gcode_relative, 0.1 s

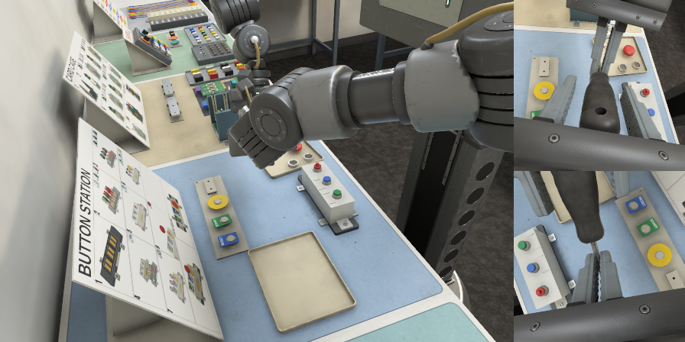R 479 -21 169, 18 51 -84, 94 -33 1, 5. L 500 36 213, -27 -75 -60, -94 34 0, 54. Base. Camera 717 589 617, -27 -73 -62, -91 40 -8

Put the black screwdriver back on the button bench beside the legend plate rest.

T1 G91 G1 X0.0 Y0.0 Z0.0 A0.0 B0.0 C0.0 S0.0
T2 G91 G1 X0.7 Y1.9 Z1.2
